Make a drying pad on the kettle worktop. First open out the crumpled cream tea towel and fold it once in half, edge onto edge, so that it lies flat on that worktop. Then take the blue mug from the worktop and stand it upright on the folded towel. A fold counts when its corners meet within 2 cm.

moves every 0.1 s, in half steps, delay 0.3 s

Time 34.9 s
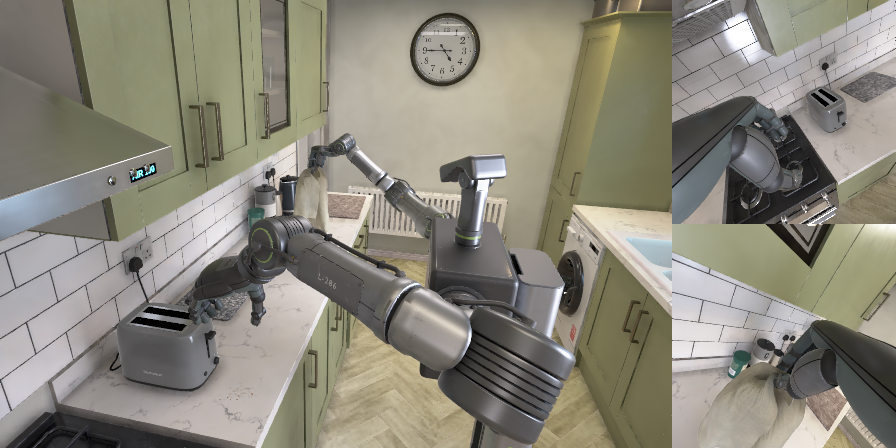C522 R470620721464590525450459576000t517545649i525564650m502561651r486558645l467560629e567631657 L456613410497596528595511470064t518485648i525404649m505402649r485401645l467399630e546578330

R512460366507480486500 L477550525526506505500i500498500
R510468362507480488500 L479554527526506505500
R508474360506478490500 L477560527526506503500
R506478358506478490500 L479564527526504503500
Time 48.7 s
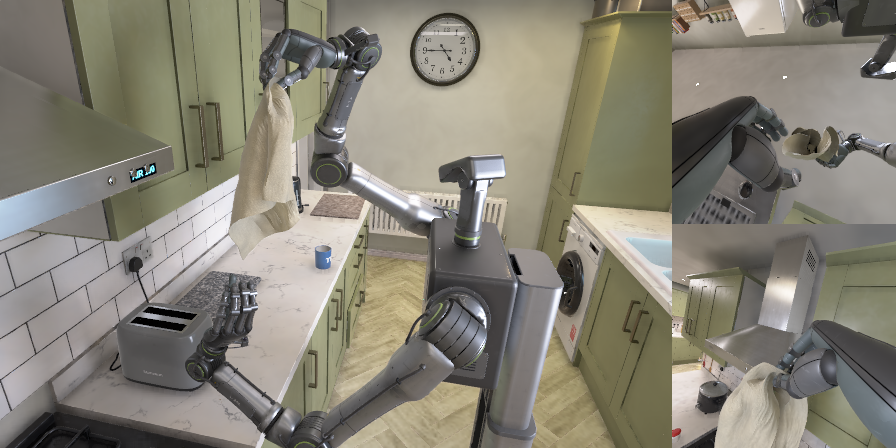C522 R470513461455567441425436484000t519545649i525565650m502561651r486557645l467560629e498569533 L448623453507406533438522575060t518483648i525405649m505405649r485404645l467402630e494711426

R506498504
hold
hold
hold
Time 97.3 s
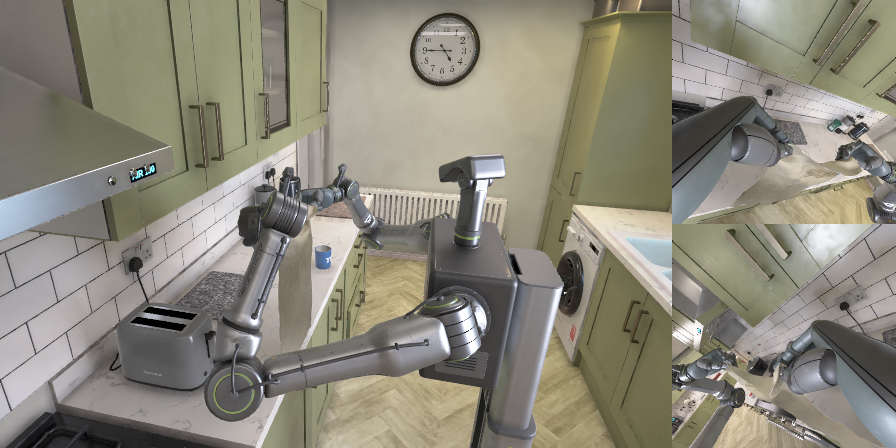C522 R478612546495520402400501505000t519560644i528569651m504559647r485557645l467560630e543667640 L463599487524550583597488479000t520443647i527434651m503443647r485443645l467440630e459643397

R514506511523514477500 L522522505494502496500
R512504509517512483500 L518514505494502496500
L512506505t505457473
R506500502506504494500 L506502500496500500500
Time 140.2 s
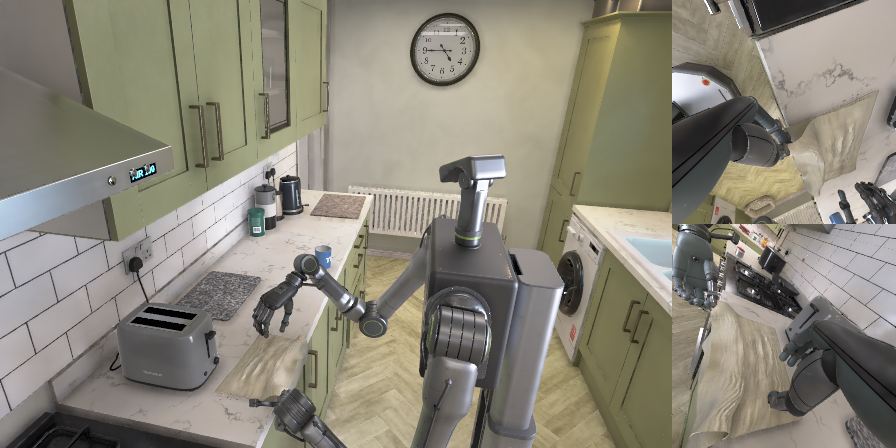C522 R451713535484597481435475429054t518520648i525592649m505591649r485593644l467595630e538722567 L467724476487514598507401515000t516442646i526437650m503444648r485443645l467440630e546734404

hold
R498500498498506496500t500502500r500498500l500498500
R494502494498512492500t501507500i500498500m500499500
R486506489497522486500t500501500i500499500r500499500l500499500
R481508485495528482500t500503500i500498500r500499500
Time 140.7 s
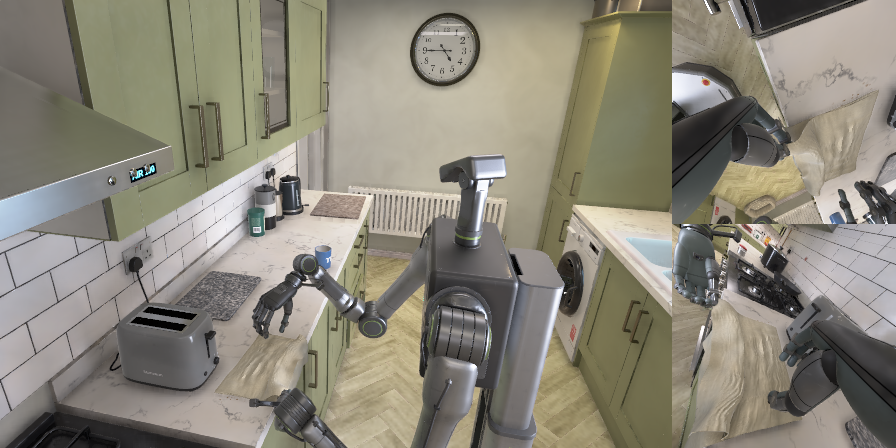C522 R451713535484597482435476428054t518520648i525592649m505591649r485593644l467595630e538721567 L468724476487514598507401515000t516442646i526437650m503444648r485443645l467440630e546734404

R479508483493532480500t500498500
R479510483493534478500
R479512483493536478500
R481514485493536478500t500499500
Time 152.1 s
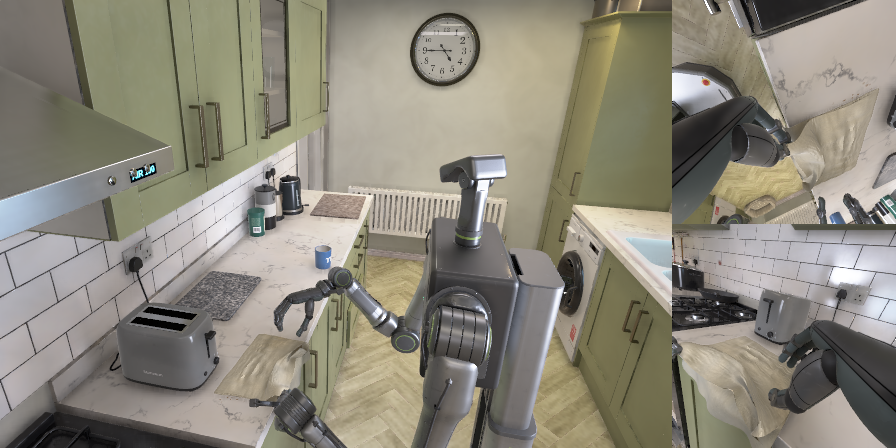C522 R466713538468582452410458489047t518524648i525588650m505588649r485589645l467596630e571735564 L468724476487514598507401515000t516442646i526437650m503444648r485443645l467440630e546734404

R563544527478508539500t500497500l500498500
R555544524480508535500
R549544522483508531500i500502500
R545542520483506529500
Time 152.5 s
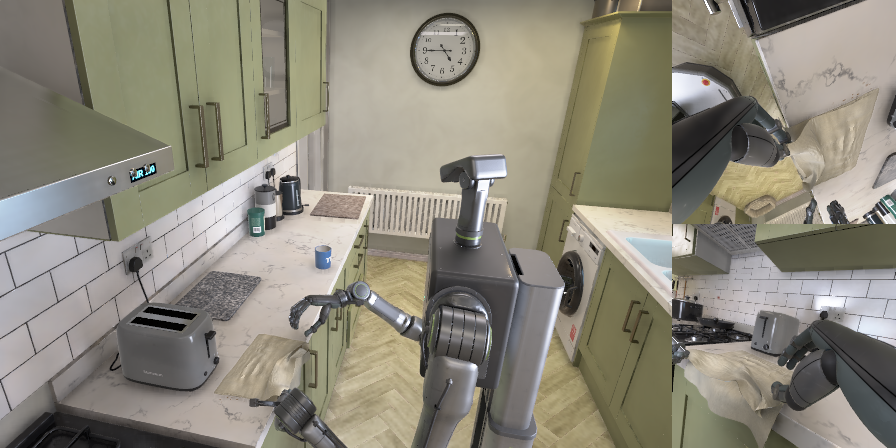C522 R476717542448565444423436498030t518534647i525580649m505584649r485586645l467590630e597737565 L468724476487514598507401515000t516442646i526437650m503444648r485443645l467440630e546734404

R545540518483506529500
R545538518483506529500
R541532518485506527500
R535528514487504523500
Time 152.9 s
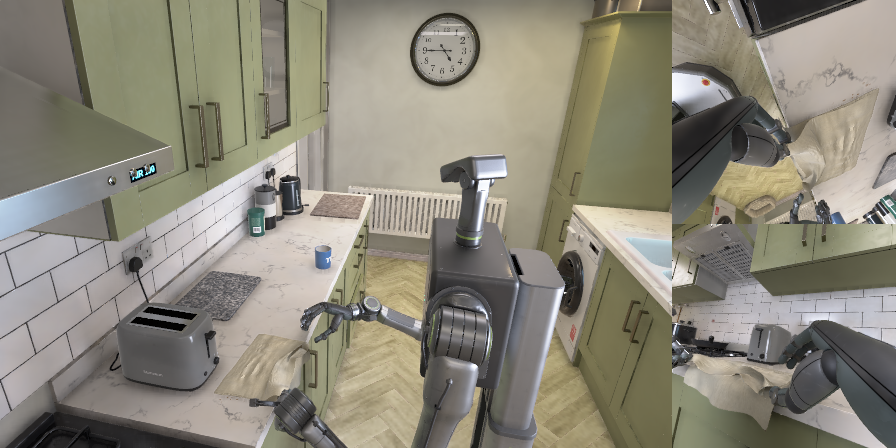C522 R485724546434545440438422509042t518526647i525585649m505586649r485586645l467589630e616735561 L468724476487514598507401515000t516442646i526437650m503444648r485443645l467440630e545734404

R526520511491504518500
hold
hold
hold
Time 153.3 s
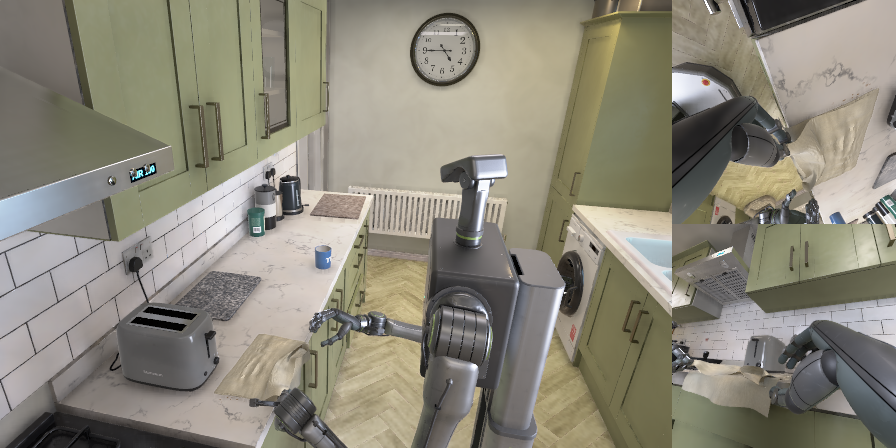C522 R491728548427530439451415517042t518526647i525586649m505586649r485586645l467589630e622734558 L468724476487514598507401515000t516442646i526437650m503444648r485443645l467440630e545734404

hold
hold
R500500494504502504500t500502501i500497500m500497500r500497500l500497500
R499502488505506512500t500504500m500499500
R497504478511510521500t501516497i500491498m500495499
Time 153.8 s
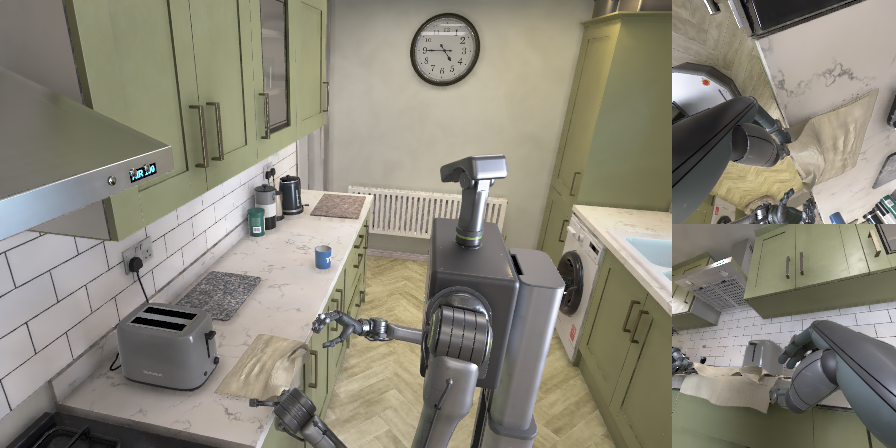C522 R492729549426527439454413519042t518526647i525586649m505586649r485586645l467589630e622734558 L467724476487514598507401515000t516442646i526437650m503444648r485443645l467440630e545734404

R495508470515512527500t500501500i500499500m500499500
R492508464517512531500
R490510464519514533500
R486508465517512531500
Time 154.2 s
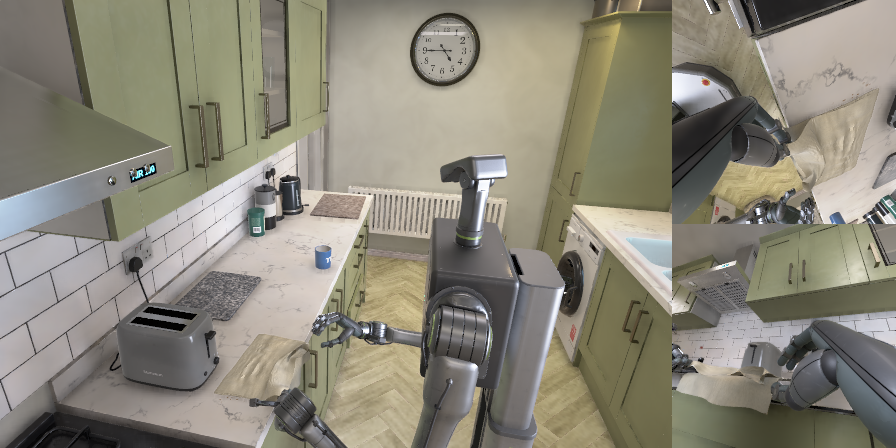C522 R491730546421523444463409516027t518536646i525579648m505582649r485583645l467586630e621735553 L468724476487514598507401515000t516442646i526437650m503444648r485443645l467440630e545734404

R483508469515510527500
R477504473509506516500
R473504475
R471502479
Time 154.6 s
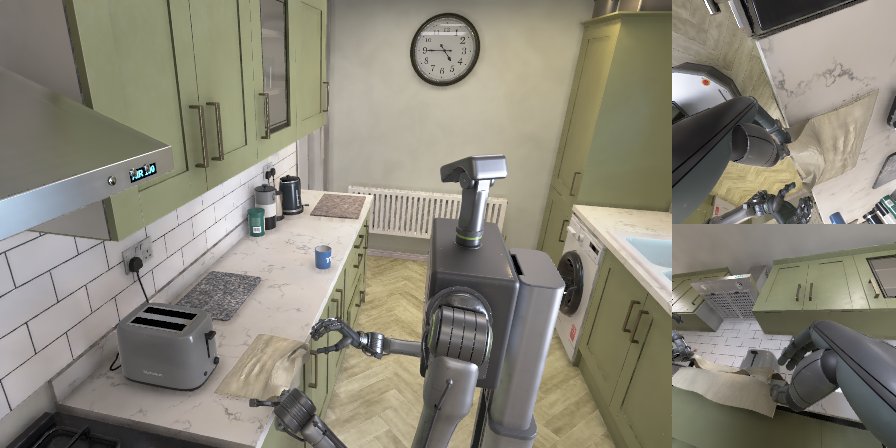C522 R488731541414514451478403510035t518529648i525582649m505583649r485583645l467586630e617735546 L468724476487514598507401515000t516442646i526437650m503444648r485443645l467440630e545734404

R473500483
R479500487
R484500489
R490500494
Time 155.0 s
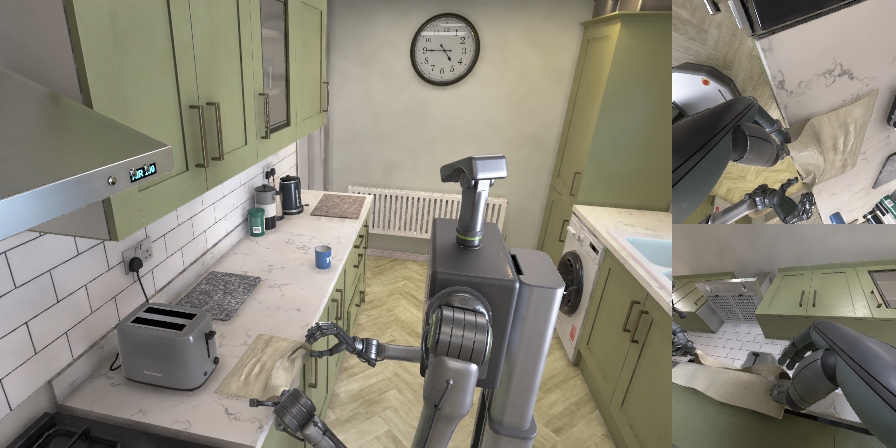C522 R483732537412511453484402507035t518529648i525582649m505583649r485583645l467586630e610736542 L467724476487514598507401515000t516442646i526437650m503444648r485443645l467440630e545734404

hold
hold
hold
hold
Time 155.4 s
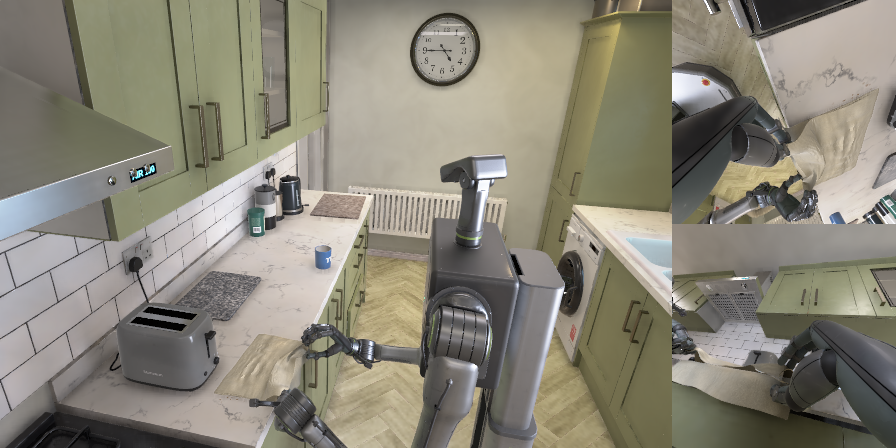C522 R481732536413511453484402507035t518529648i525582649m505583649r485583645l467586630e608736541 L467724476487514598507401515000t516442646i526437650m503444648r485443645l467440630e545734404

R498496500t500503500i500496500m500497500r500496500l500497500
R494494500t500504500i500495500m500495500r500495500l500495500
R492492500t500504500i500494500m500495500r500495500l500495500
R494490500t500504500i500494500m500495500r500495500l500494500
R498490500t500504500i500494500m500495500r500495500l501494500
R500490500t500504500i500494500m500495500r500495500l501494500
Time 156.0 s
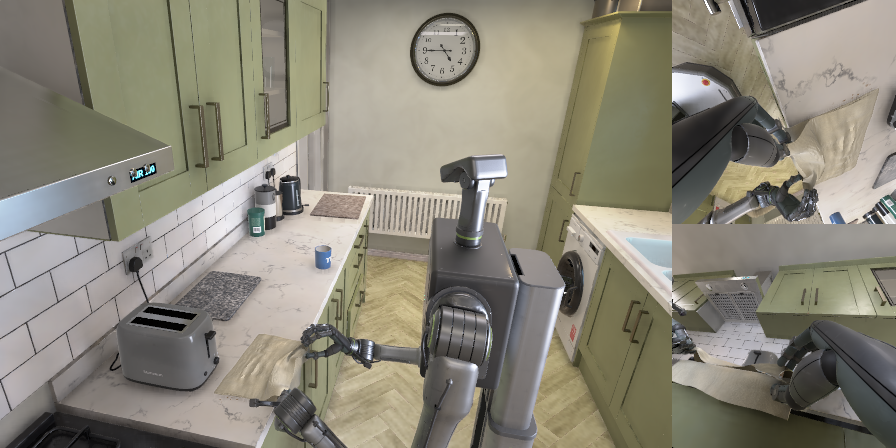C522 R480732536413511453484402507030t518532648i525579649m505580649r485580645l467583630e608737541 L468724476487514598507401515000t516442646i526437650m503444648r485443645l467440630e545734404

Rt500504500i500494500m500495500r500495500l500494500
Rt500504500i500494500m500495500r500495500l500494500
Rt500504500i500494500m500495500r500495500l500494500
R502498500t500505500i500493499m500495500r500495500l500494500
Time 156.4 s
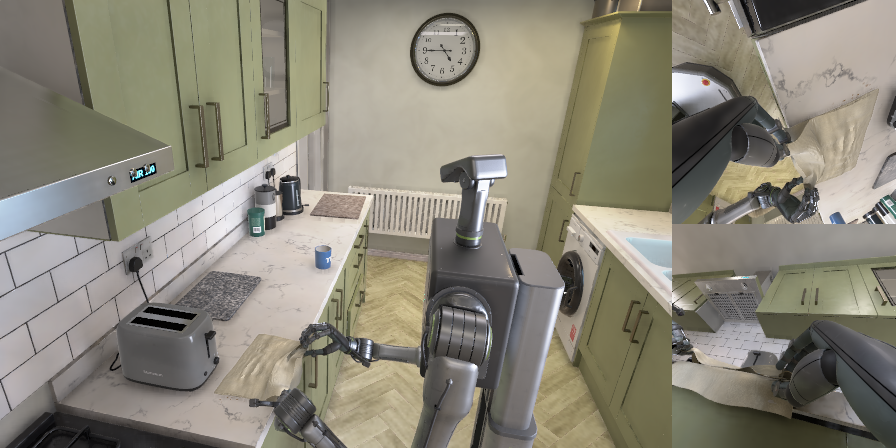C522 R479730536413511453484402507018t518537648i525571650m505574649r485573645l467576630e607737541 L467724476487514598507401515000t516442646i526437650m503444648r485443645l467440630e545734404

Rt500505500i500492499m500494500r500495500l500494500
Rt500506500i500492499m500494500r500495500l500494500
Rt500506500i500494499m500494500r500495500l500494500
Rt500507500m500493499r500494500
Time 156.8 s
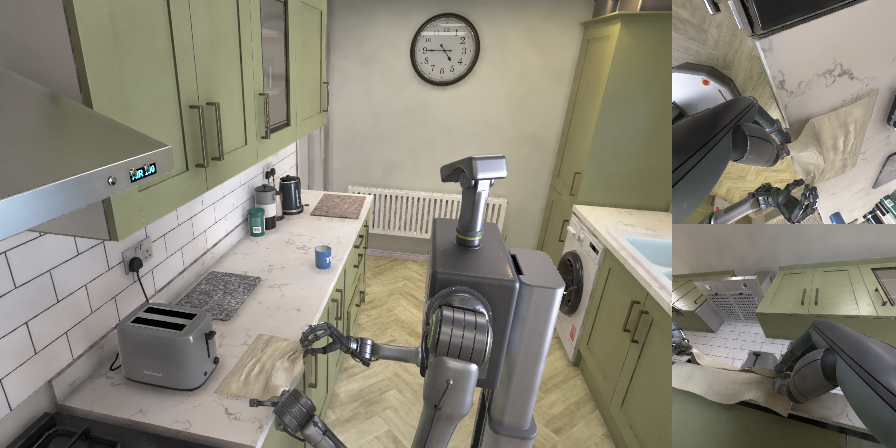C522 R479730536413511453484402507009t518540648i525566650m505568650r485567645l467568630e607737541 L468724476487514598507401515000t516442646i526437650m503444648r485443645l467440630e545734404

Rt500507499r500494499
Rt500509499m500494498
Rt501517494i499492497m500493496
Rt504535484i497482492m501488493r501493497
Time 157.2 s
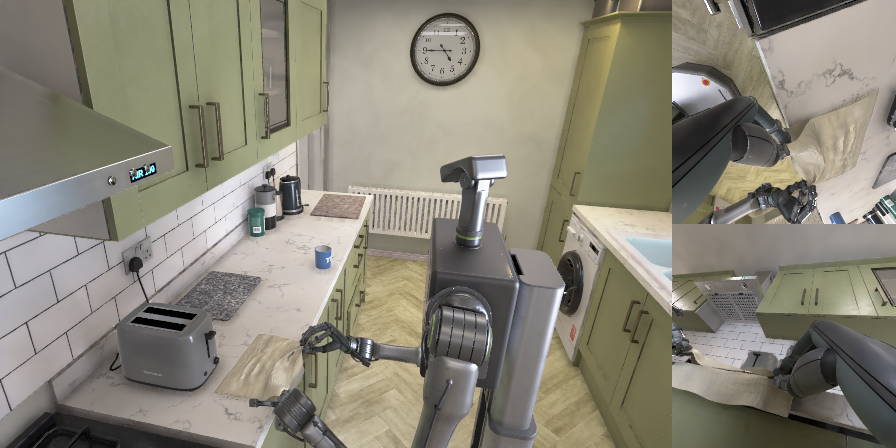C522 R479730536413511453484402507000t518545649i525558649m505563651r485562646l467560630e607737541 L468724476487514598507401515000t516442646i526437650m503444648r485443645l467440630e545734404

Rt507549472i496473487m502484491r502491496
Rt507549471i495473486m502483491
hold
hold
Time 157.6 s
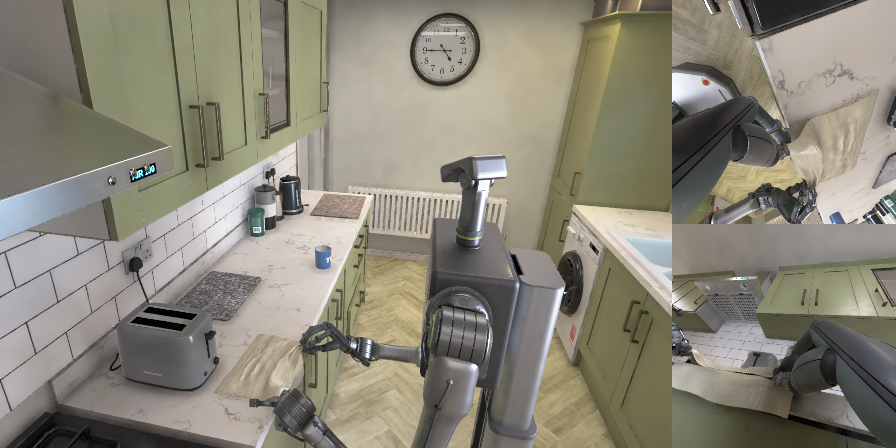C522 R479729535413511453484402507000t518549648i527558649m504562650r484561646l467560630e607737541 L468724476487514598507401515000t516442646i526437650m503444648r485443645l467440630e545734404

hold
hold
hold
hold
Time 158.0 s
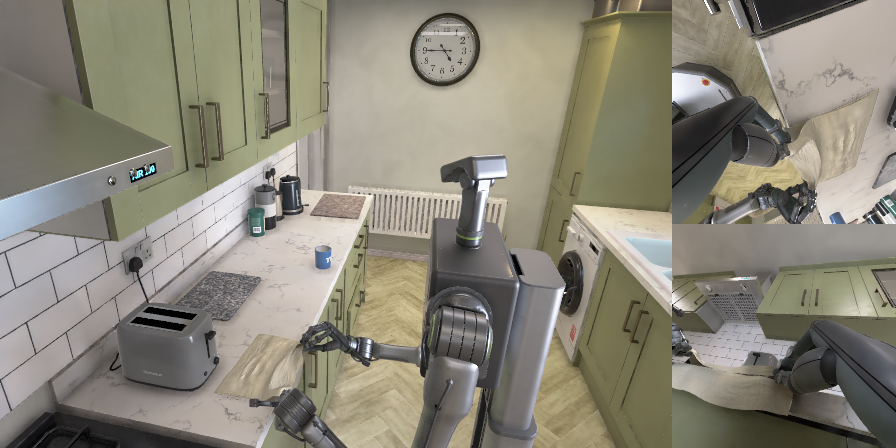C522 R479729536413511453484401507000t518551648i526558649m507562651r485560646l467560630e607737541 L468724476487514598507401515000t516442646i526437650m503444648r485443645l467440630e545734404

hold
hold
hold
hold
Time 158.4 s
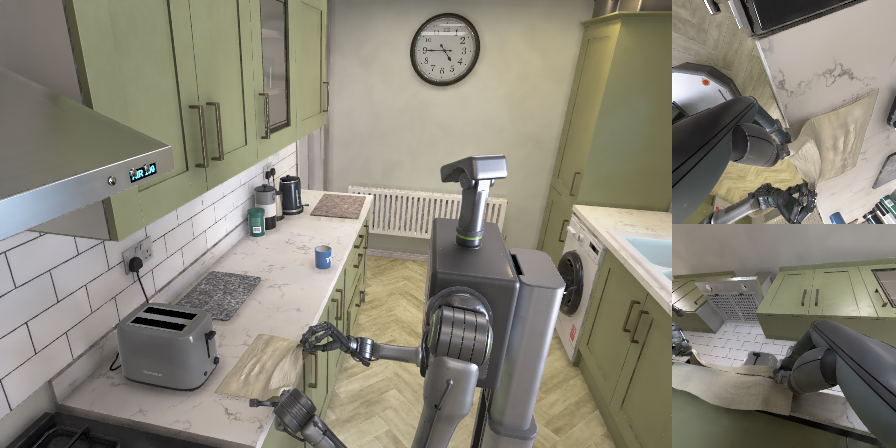C522 R479729536413511453484401507000t518551648i526558649m507562651r485560646l467560630e607737541 L468724476487514598507401515000t516442646i526437650m503444648r485443645l467440630e545734404

hold
hold
hold
R506500500
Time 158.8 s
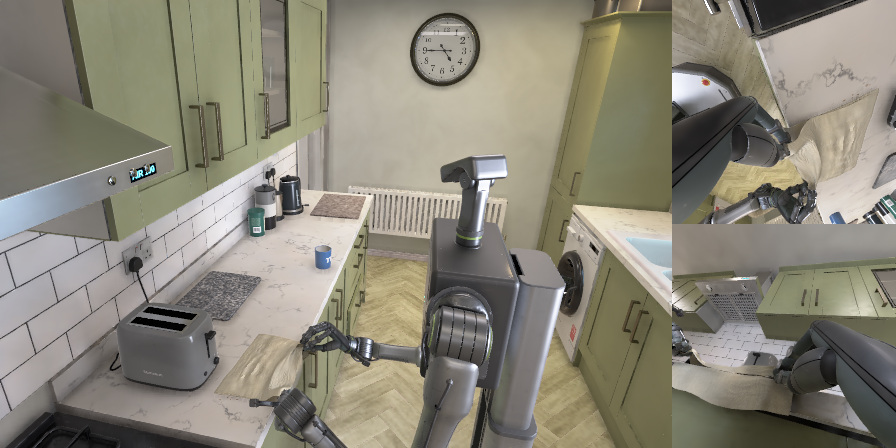C522 R479729536413511453484401507000t518551648i526558649m507562651r485560646l467560630e607737541 L468724476487514598507401515000t516442646i526437650m503444648r485443645l467440630e545734404

R510496502
R518492503
R524490503
R528490505
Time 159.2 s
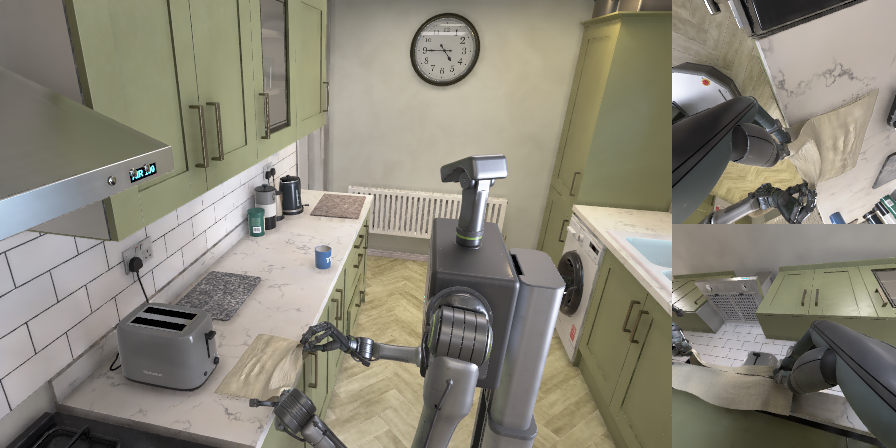C522 R479729536413511453484401507000t518551648i526558649m507562651r485560646l467560630e607737541 L468724476487514598507401515000t516442646i526437650m503444648r485443645l467440630e545734404

R530492505
R530492505
R528494505
R522494505
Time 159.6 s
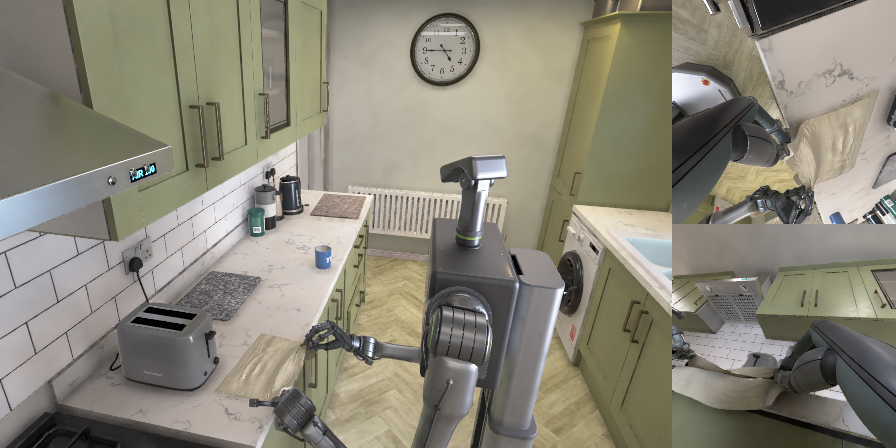C522 R482728536413511453484402507000t518551648i526558649m507562651r486553643l467560630e610736541 L467724476487514598507401515000t516442646i526437650m503444648r485443645l467440630e545734404

R518496503
hold
hold
hold
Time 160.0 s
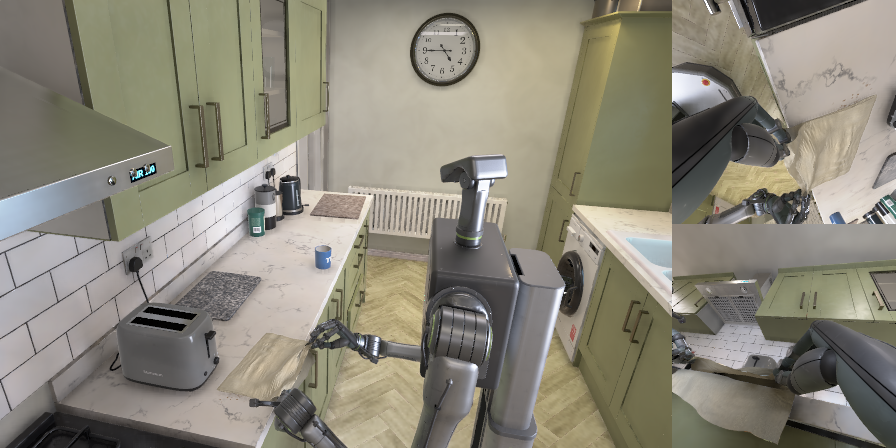C522 R487727537413511453483402507000t518551648i526558649m507562651r486552642l467560630e615735541 L468724476487514598507401515000t516442646i526437650m503444648r485443645l467440630e545734404

hold
hold
hold
R502498502
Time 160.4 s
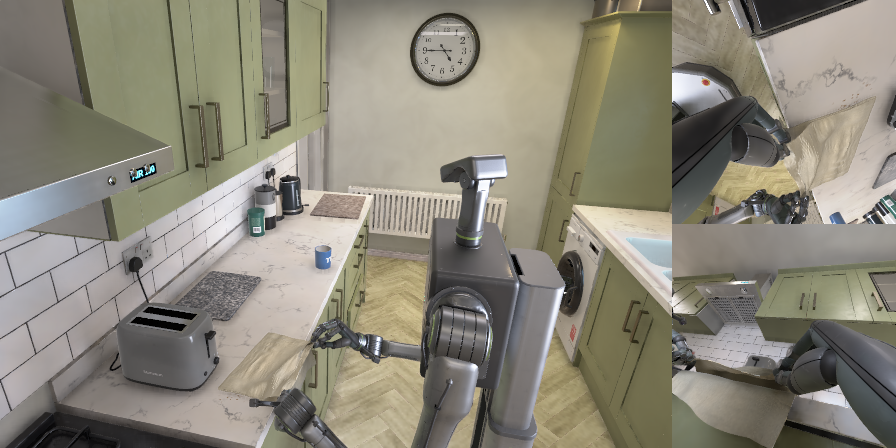C522 R488727537413511453484402507000t518551648i526558649m507562651r486552642l467560630e615735540 L467724476487514598507401515000t516442646i526437650m503444648r485443645l467440630e545734404

hold
hold
hold
hold
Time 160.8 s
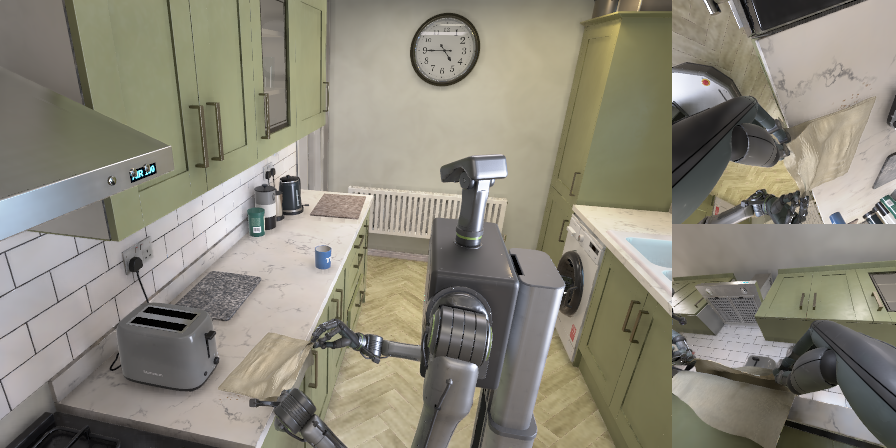C522 R488727537413511453484402507000t518551648i526558649m507562651r486552642l467560630e615735541 L467724476487514598507401515000t516442646i526437650m503444648r485443645l467440630e545734404

hold
hold
hold
hold
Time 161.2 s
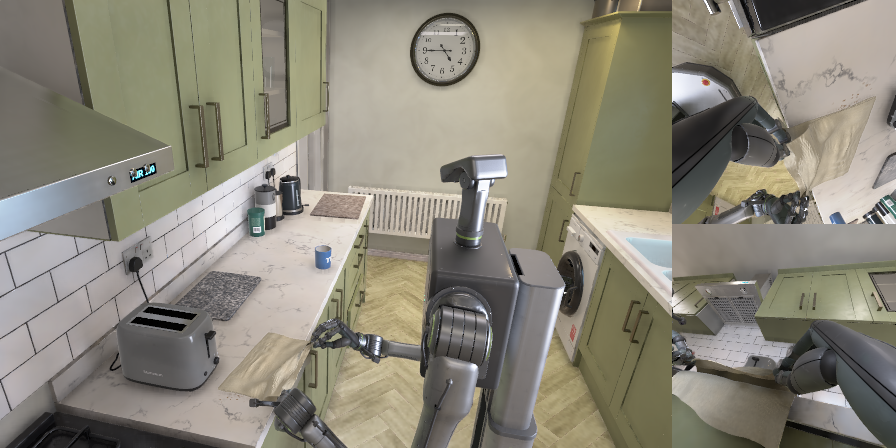C522 R488727537413511453484402507000t518551648i526558649m507562651r486552642l467560630e615735541 L467724476487514598507401515000t516442646i526437650m503444648r485443645l467440630e545734404

hold
hold
hold
hold
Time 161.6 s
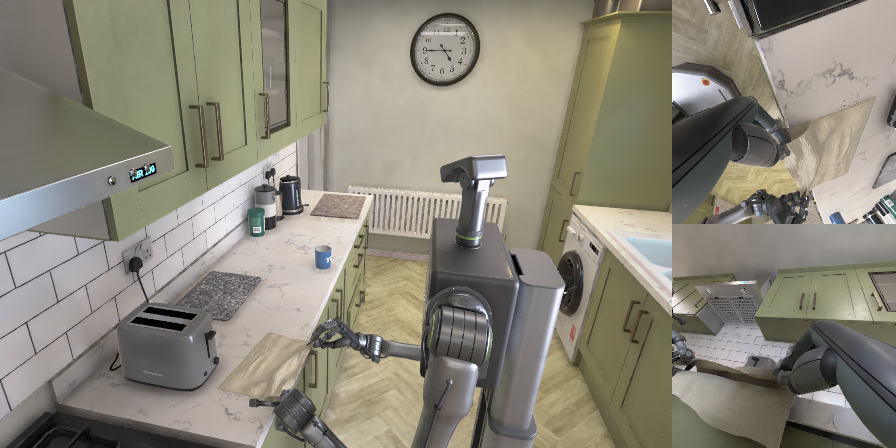C522 R488727537413511453484402507000t518551648i526558649m507562651r486552642l467560630e615735541 L467724476487514598507401515000t516442646i526437650m503444648r485443645l467440630e545734404

hold
hold
hold
hold
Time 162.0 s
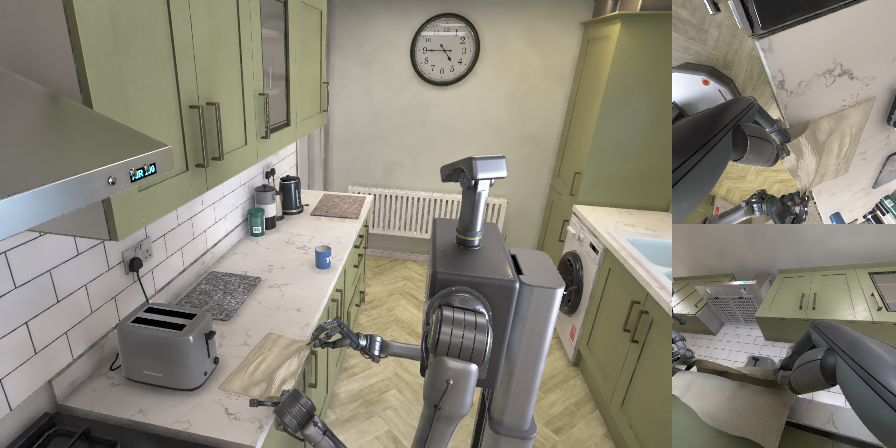C522 R488727537413511453484402507000t518552648i526558649m507562651r486552642l467560630e615735541 L468724476487514598507401515000t516442646i526437650m503444648r485443645l467440630e545734404

hold
hold
hold
hold
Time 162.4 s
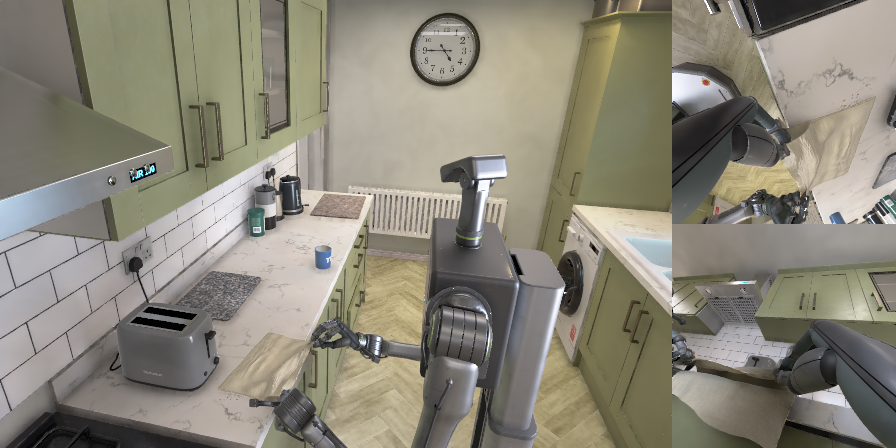C522 R488727537413511453484402507000t518552648i526558649m507562651r486552642l467560630e615735541 L467724476487514598507401515000t516442646i526437650m503444648r485443645l467440630e545734404

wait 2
Lt508460476i496526487m503511494r500499500
Lt506477487i497514493m502503497r500493501l499494500
Lt503506499i499497498m502487502r500491500l499485501
Lt502523502i499488500m501482501r500487500l500484500
Lt502527503i499486500m501483501r501491499l501491499
Lt502525502i499489499m501487500r500490500l501494499
Lt501508501i500496500m501496500r500493500
